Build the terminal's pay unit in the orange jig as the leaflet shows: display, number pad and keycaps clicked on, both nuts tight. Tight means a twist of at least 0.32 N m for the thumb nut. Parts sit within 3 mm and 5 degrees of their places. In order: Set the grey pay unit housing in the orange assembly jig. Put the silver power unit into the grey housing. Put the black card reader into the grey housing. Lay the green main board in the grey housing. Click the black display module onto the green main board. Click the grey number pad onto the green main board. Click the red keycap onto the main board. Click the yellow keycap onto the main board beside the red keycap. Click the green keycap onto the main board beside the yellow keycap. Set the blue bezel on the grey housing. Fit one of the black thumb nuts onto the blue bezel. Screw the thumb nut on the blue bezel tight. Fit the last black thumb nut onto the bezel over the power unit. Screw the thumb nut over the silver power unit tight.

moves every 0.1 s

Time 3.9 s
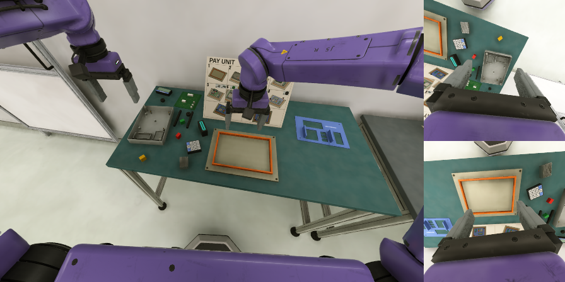C554 R523601335500600500400500505094e581523279 L426580344500600500400500504094e393523267

hold
B505500502
B518500505
B534500510
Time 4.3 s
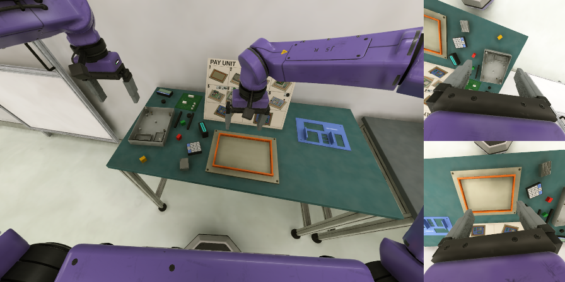C554 R523600336500600501400500505094e581524279 L426580345500600501400500504094e394523268

B546501514
B551501516
B548501514
B536500510
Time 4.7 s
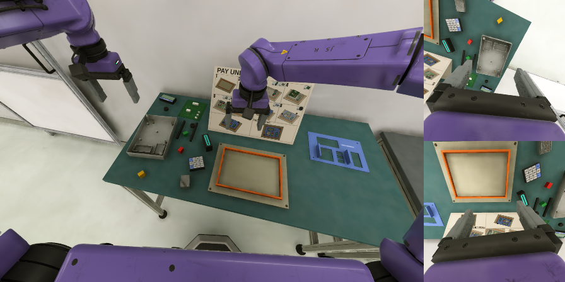C555 R523602335500600499400500505094e581523274 L426581344500600499400500504094e394523263

B519500506
hold
hold
hold
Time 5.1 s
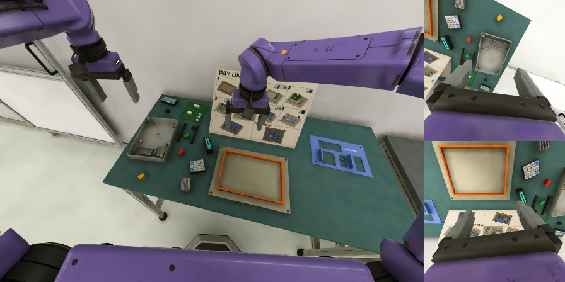C554 R523601336500600500400500505094e581524280 L426580345500600500400500504094e393523269

hold
hold
R509505499500505500500 L498506504500508500497
R520507491500510500500 L497509503500517500492
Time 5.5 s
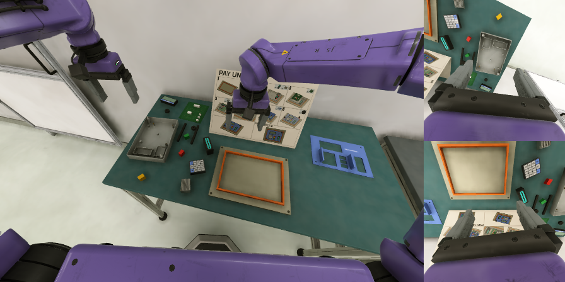C554 R524602334500600500400500507094e581523278 L426581344500600500400500508086e393523266

R536512484500518500500 L494517504500530500500
R548518480500523500500 L492524508500540500494
R556523479500528500500 L490531512500548500500e482529514
R559525478499530500500 L489533514500552500494e482532515
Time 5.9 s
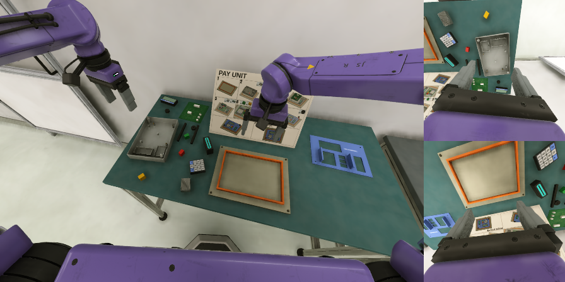C554 R539607329500600501405500532094e592524273 L423589348500600499413500549074e389529271

R561525477499531500500e539505468 L488534513500554500500e484533514
R561524475499531500500 L488533512500554500494e487531513
R562524474500531499500 L488533512501555500500
R562524475500532499500 L489533512501555500494
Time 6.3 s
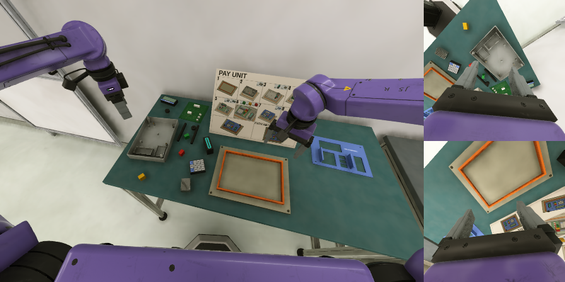C554 R559615322499600500421499562094e605526262 L420599352500600499457501590062e385539275

R563525475499532499500 L489534513501555500500
R563525476499532500500 L488534513500554500494
R562525476499531499500e527515462 L488534513500554500500e494527510
R560525476499531499500e517507465 L488533512500554500494
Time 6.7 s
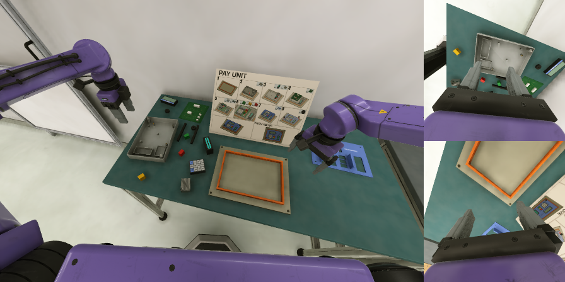C554 R578623314499600500448499585094e615532249 L416610356500600499515501599050e383547279

R554523477499527499500e485474480 L489530511500549499500
R548520481499525499500e462455495 L490527510501544499500
R544515484500522498500e457453503 L491525510501540499494
R539511488500520498500e469470504 L490527510501543500500
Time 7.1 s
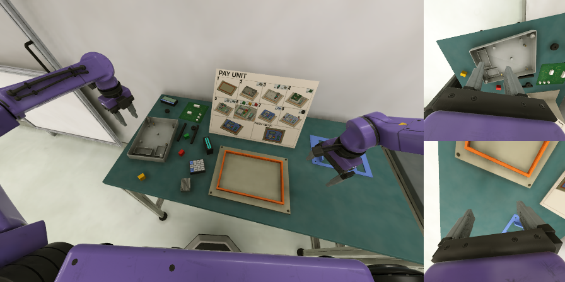C554 R594630308499600499472501596094e609523245 L413619359500600499561500579044e382554281

R533509490500516499500e483485502 L489529511501548500494
R523507493 L490532512500552500500
R513504495500505500500 L490533512500554500495
L489534512500554500500
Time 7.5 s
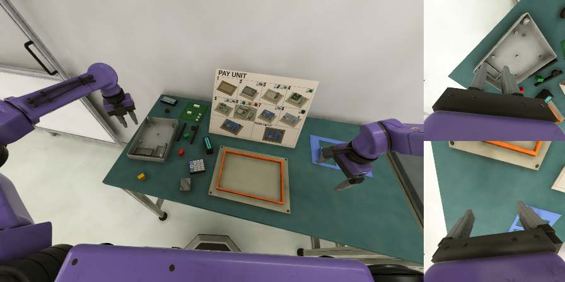C554 R600632306499600499484500599094e605519245 L409629363500600499594500534033e383560284

L489535512501551500500
R499500500 L490534509501541500500
L494530507501529500500
L497523504501516500500
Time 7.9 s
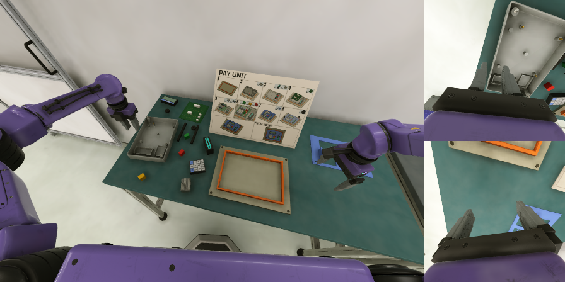C554 R601632306500600499484501599094e605519245 L407640366500600499600500491033e385566287

L499515501500508500497
L499508500500503500497
hold
L500501500
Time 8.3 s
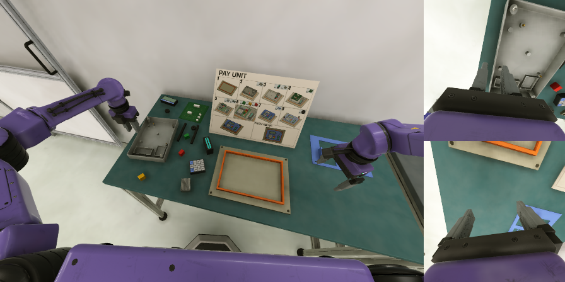C554 R601632306500600499484501599094e605519245 L407642366500600499599500487030e385568288

hold
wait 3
L501507502501499500493
L502515503501499500490
L502523503
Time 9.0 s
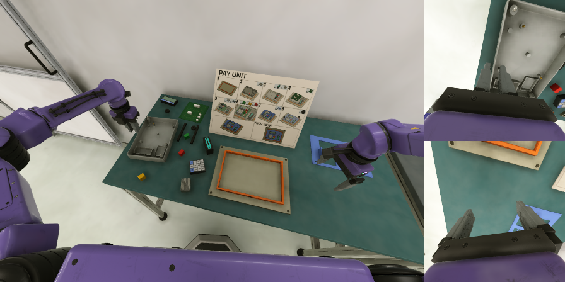C554 R601632306500600499484501599094e605519245 L407644367500600500599500487020e385568288

L502526502501499500497e503514505
L500526502
L500524500
L500517500
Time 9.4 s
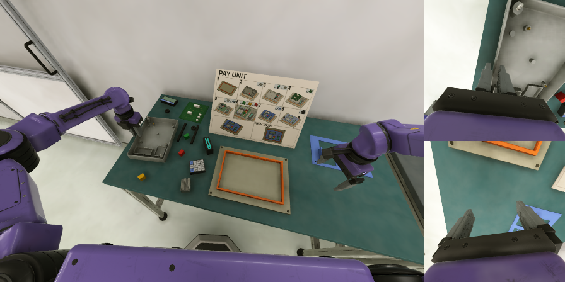C554 R601632306500600499484501599094e605519245 L407653367500600500599500488017e387572289

hold
hold
L500500500500500500483
hold
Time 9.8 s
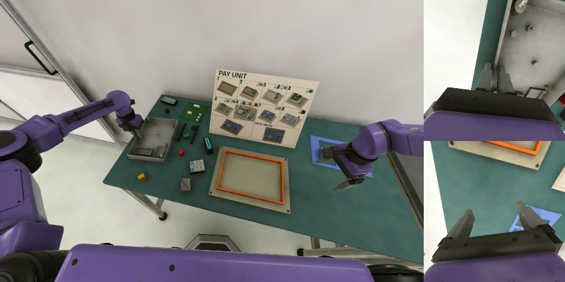C554 R601632306500600499484501599094e605519245 L407655367500600500599500488015e387573290

hold
hold
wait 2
L500490500500500500500
L500478500
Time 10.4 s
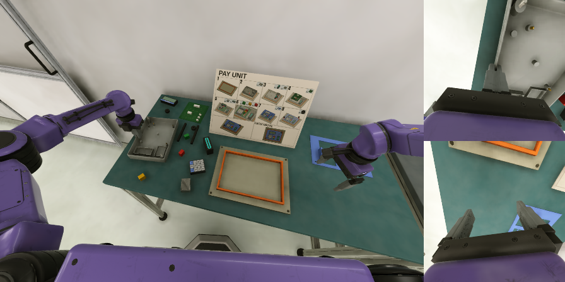C554 R601632306500600499484501599094e605519245 L407655367500600500599500488003e387573290

L502459499
L507447496500498499500
L521448488500493499500
L536458479500488499500e493481491
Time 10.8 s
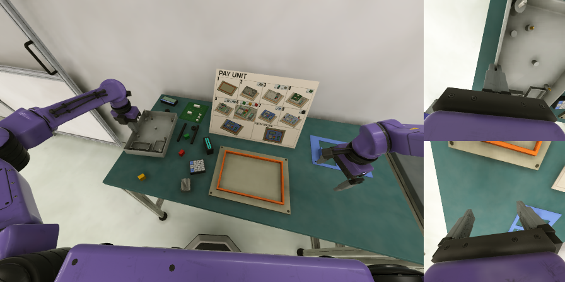C554 R601632306500600499484501599094e605519245 L409641366499600501600501490003e385567287

L551475471499484499500e495485492
L558487466499481499500e498489496
L562495464499480499500
L564498462499479498500
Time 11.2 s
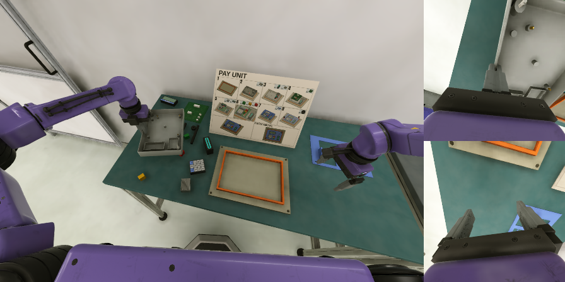C554 R601632306500600499484501599094e605519245 L425635357499600501600501510003e384562286

L565498462499479498500
L564499462499480498500
L564499462499480499500e517487512
L564499463499480499500e520488514
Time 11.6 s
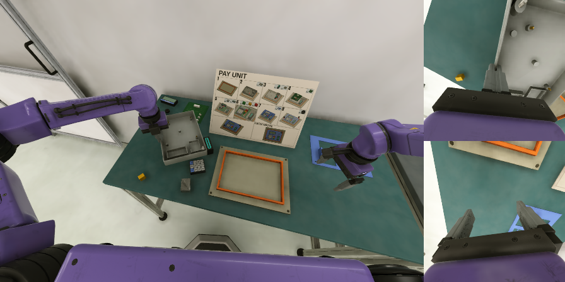C554 R601632306500600499484501599094e605519245 L446635345499600501595501533003e388558288

L564499463500480499500
L563498463500480498500
L563499463500480498500
L563499463500480498500e538484518
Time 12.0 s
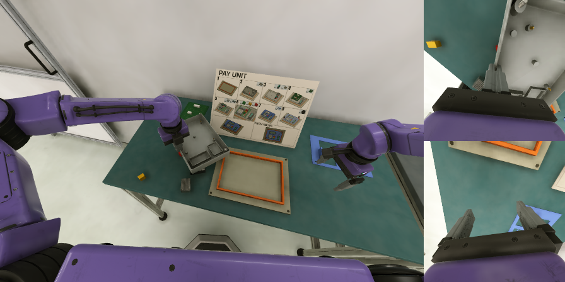C554 R601632306500600499484501599094e605519245 L466635333499600500585500553003e397552294

L563499463500480499500e543484518
L563499463500480499500e547485516
L563498463500479499500e551484514
L563499463500479498500
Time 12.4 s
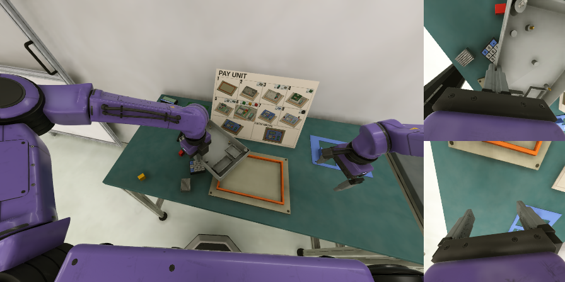C554 R601632306500600499484501599094e605519245 L486635322499600500570501572003e412547300

L563498463500480498500
L563499463500480498500
L563498464500480499500e561489501
L563499464500480499500e562492497
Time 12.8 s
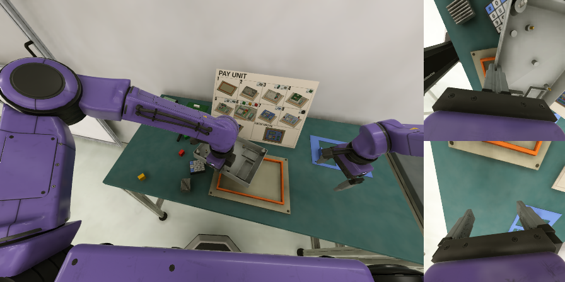C554 R601632306500600499484501599094e605519245 L506635310499600500551501586003e432542302

L563499464501480499500e562494493
L562500464501480499500e562496489
L556510467501482499500
L547521472501485498500
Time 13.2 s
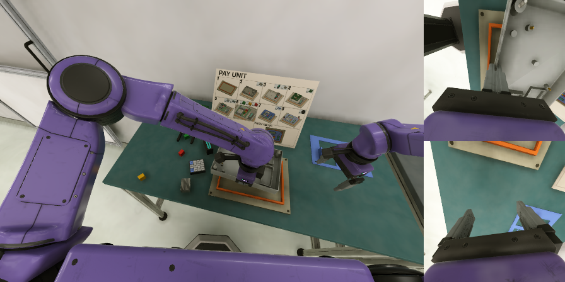C554 R601632306500600499484501599094e605519245 L526635299499600500531501595003e452541299

L531529482501490498500
L516529491
L506522498
L500515500
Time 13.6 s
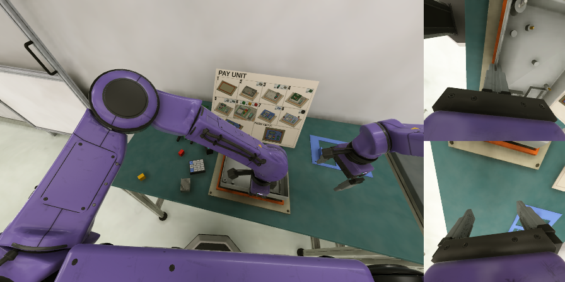C554 R600632306500600499484501599094e605519245 L534644294500600500522500597003e462545298

L499508501
hold
hold
L500499500
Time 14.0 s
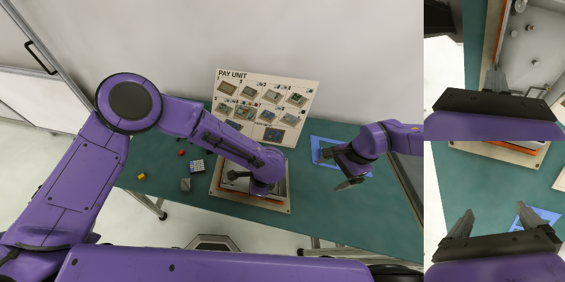C554 R601632306500600499484501599094e605519245 L534647295500600500522500597003e463546298

hold
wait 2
L498501502
L497503504502501500500
L496506504
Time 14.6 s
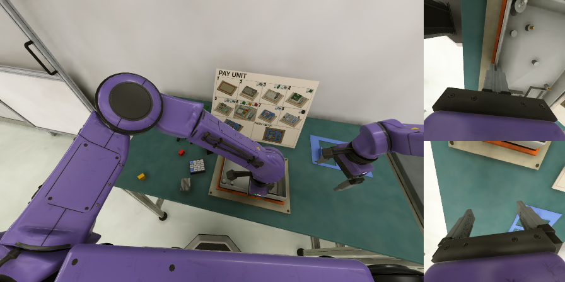C554 R601632306500600499484501599094e605519245 L533647295500600500523500597003e463546298

L498507502
L499508500
L500508500501500500500
L500508500
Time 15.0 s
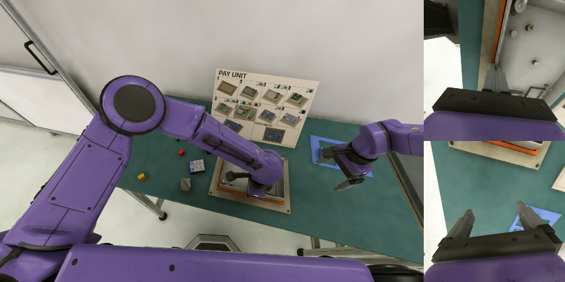C554 R601632306500600499484501599094e605519245 L533650295500600501523499597003e463547298

L500508500e502507502
Le501506502
L500503500
hold
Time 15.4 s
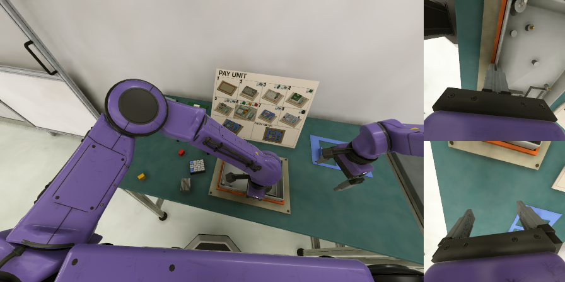C554 R601632306500600499484501599094e605519245 L533652295500600501523499597003e464549299

hold
L500500500500500500513
hold
hold
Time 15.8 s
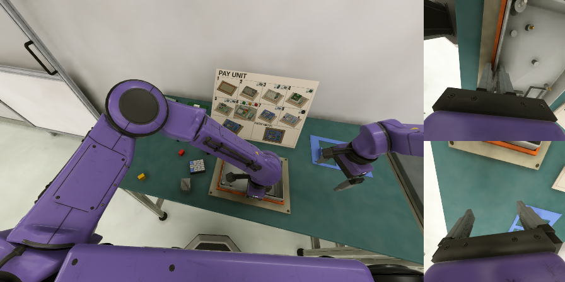C554 R601632306500600499484501599094e605519245 L533652296500600501523499597016e464550299

hold
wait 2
L500489500
R498500500 L499477500
R490500500500497500500 L495461501
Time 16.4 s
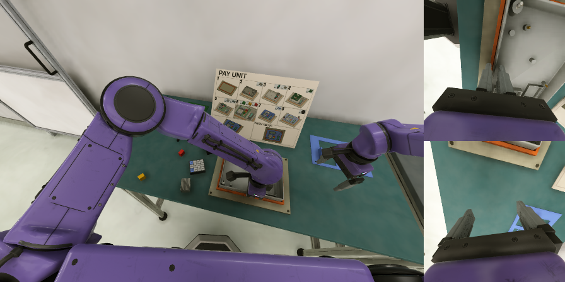C554 R600632306500600499484501599094e605519245 L533648296500600501523499597016e463548298

R478501500500493500496 L487452501
R461501500500488500500 L470456504e461471499
R447502500500483500500 L451468507500500500503e449475502
R436502500500480500500 L437483509e440481503
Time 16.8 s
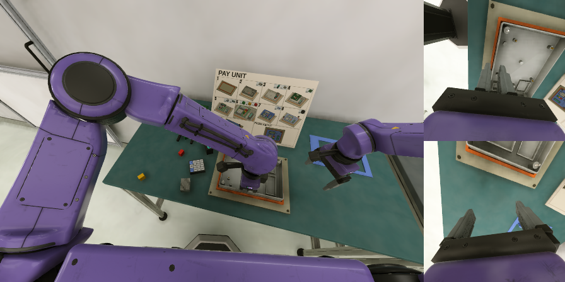C554 R588633306500600499471501596090e603518248 L523635297500600501523499597019e452539298

R430503500500478500495 L430492510e436485501
R428503500500477500500 L427497510e434489498
R428503499501477501497 L427499510e433493494
R428503499500477501500e472498532 L427499510e432496490
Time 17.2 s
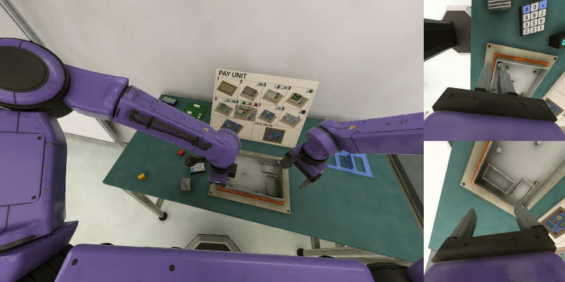C554 R566634306501600499448501585082e596516257 L501634301500600501523498597019e432535297

R428503499500477501500e469499533 L427500510499500501503
R427504499500476501500e466501534 L427499510
R427504500500476501495e464503533 L427499510499500501505
R427504500500477501500e462506532 L427499510
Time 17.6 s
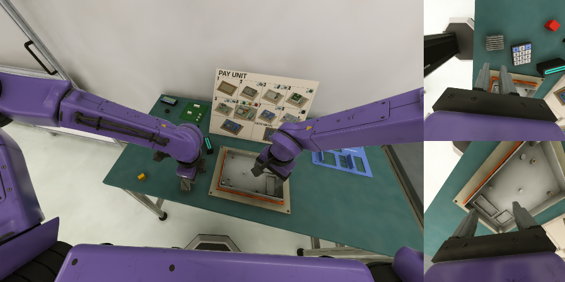C554 R543635306501600499428501569077e585516268 L478633304500600501523499597024e409535292

R427503500500477501500e460507531 L427499510
R427503499500477501500e459509529 L427500510
R427503500500477502495e457511527 L427499510
R427503500500477502500 L427500509
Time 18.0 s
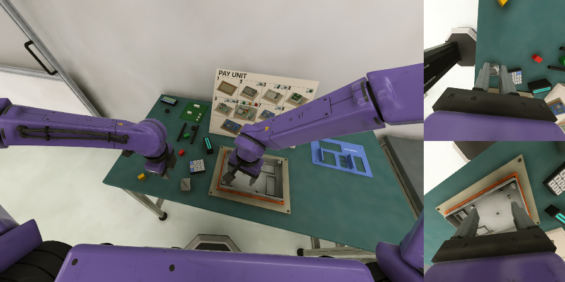C554 R520636306501600499413501549072e571519277 L455633308501600501523499597024e387540279

R427503500500477501497 L427499509500500501503
R427503500500476501500e454518521 L427500509
R427503500500476501500e453519518 L428500510500500501503
R427503500500476501500e452521515 L428500510
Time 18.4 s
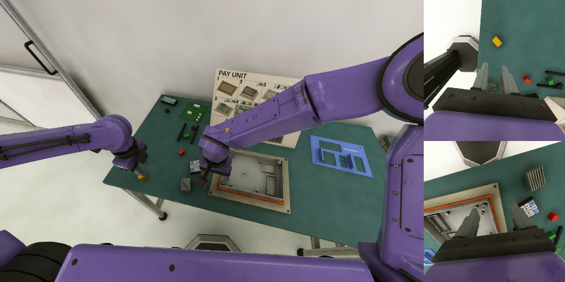C554 R497637306501600499403501525069e557524284 L432632311501600501523499597028e371553261

R428504500500477501495e452523512 L429500509499501501500
R431509500500478501500e452527511 L430501509e484580453
R436514500500480501500 L433501508e494572462
R452520500500485501500e466531510 L443502507
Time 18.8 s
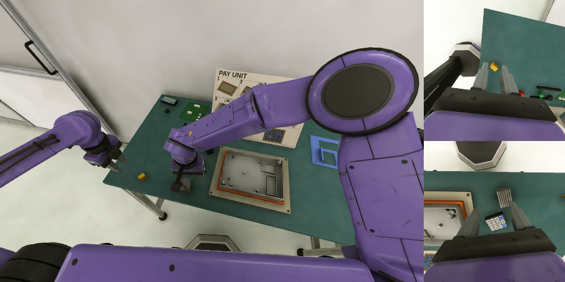C554 R476640305501600499400501501064e542532288 L410632314501600501524499597028e364577245

R470522501501490501500e480530512 L455501505499499502503
R486520501e493524511 L473501502
R495514501e500516509 L487500501
R499508501
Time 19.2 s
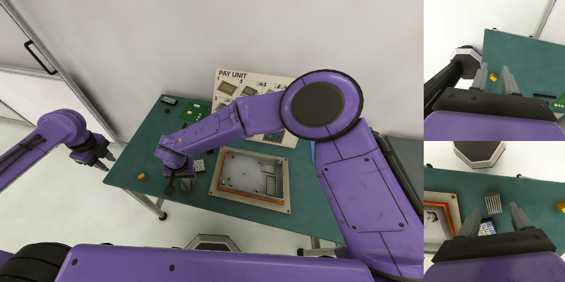C554 R470646305500600499400500495064e536541291 L401632315500600500523500597031e364585240

L498500500
hold
hold
hold
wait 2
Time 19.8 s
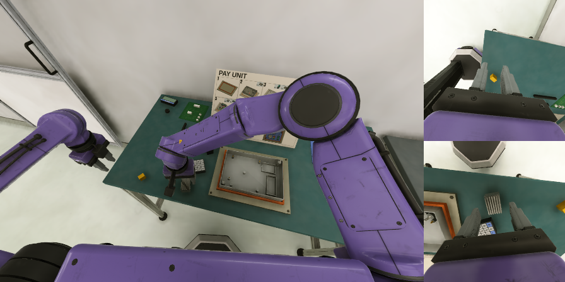C554 R470647305500600500400500495064e536542292 L401632315500600500523500597031e364585240

hold
R501508499500500500491e502508505
R502517498500501501486e504516509
R502525498e505524512
R502526499e504524511
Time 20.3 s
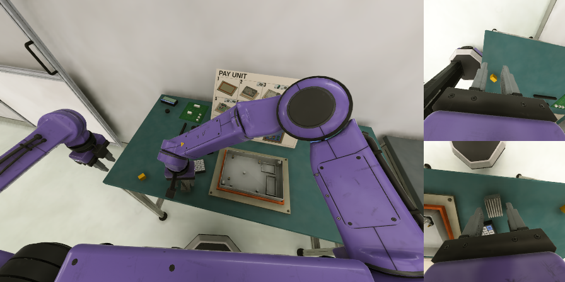C554 R471651305500600500400500495050e537546294 L401632315500600500523500597031e364585240

R501519500500500500500e502519508
R500510500e501510504
Re501505502
R500500500500500500460
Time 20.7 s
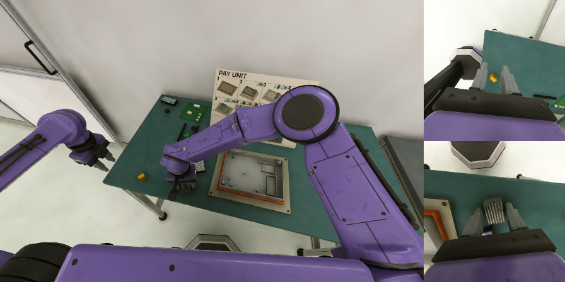C554 R471656305500600500400500495050e538550296 L401632315500600500523500597031e364585240

R500500500500500500460
R500500500500500500465
hold
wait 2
R500490500
